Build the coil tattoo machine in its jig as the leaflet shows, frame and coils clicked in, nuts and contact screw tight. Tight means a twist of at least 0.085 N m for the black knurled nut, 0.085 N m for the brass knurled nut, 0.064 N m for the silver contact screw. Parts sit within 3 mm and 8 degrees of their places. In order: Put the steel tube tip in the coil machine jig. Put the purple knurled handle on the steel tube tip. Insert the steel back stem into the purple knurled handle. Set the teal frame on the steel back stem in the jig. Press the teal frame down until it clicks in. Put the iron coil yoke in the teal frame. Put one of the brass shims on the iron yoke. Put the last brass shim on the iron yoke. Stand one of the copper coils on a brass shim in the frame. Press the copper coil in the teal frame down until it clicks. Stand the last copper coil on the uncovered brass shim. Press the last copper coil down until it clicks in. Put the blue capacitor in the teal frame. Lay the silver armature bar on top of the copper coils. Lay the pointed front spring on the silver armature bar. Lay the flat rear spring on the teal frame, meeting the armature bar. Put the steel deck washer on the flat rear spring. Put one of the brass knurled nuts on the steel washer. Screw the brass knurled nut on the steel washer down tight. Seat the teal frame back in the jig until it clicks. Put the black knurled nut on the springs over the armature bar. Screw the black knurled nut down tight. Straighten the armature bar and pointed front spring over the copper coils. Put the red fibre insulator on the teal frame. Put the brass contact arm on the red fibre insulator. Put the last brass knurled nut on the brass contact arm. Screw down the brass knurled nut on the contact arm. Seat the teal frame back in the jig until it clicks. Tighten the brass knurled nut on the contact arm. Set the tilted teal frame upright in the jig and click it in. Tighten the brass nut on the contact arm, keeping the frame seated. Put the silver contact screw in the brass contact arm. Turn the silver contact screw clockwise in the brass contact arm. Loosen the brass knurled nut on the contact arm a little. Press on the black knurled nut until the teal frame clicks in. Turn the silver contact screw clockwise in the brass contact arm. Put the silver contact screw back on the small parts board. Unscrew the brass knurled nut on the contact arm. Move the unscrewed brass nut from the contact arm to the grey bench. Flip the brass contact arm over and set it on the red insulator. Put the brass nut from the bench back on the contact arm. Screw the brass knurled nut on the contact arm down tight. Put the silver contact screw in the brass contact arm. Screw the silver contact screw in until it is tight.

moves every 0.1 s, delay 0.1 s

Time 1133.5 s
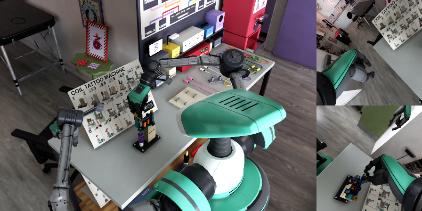C541 R477710484499600496434496425000t505539624i526554625m507545572r490541565l479540557e574658507 L421687422500600499562499421010t515471624i515436626m507456574r490460566l479461559e442675327

Rt507504499i496495498
Rt507504499i496495498
Rt508505498i495495497
Rt508505497i495495497
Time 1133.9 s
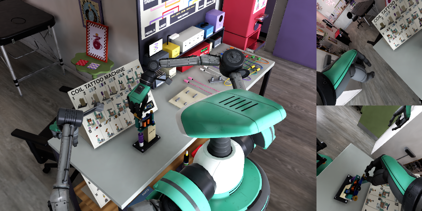C541 R477710484499600496434496425000t508536624i523556626m507545572r490541565l479540557e574658507 L421687422500600499562499421010t515471624i515436626m507456574r490460566l479461559e442675327

Rt508506497
Rt508507498i497494498
Rt506508498
Rt502499500i498502500
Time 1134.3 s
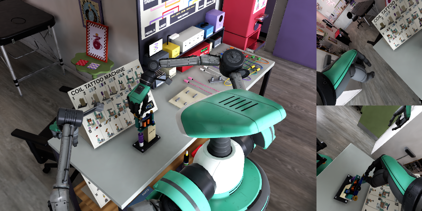C541 R477710484499600496434496425003t515534624i517559626m507545572r490541565l479540557e574658507 L421687423500600499562499421010t515471624i515436626m507456574r490460566l479461559e442675327

Rt501496500i499504500
Rt501495500i499505500
Rt498496500i502504500
Rt492500500i507501500
